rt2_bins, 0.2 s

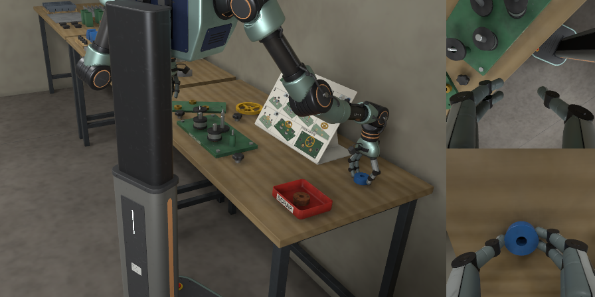R 463 -479 884, 0 0 -100, 38 92 0, 45, tips 0 -32 145, 12 31 147, -12 31 147. L 284 271 1041, 0 0 -100, -95 -33 0, 55, tips 0 37 145, 12 -35 147, -12 -36 147. Base. Camera -967 -944 1687, 71 54 -45, 61 -79 3

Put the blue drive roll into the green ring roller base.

0 126 130 143 128 128 125 194 128 129 127 128 127 128 128 127 128 128 128 128 128 128 128 141 128 128 128 128 128 128 128 128 128 128 128 128
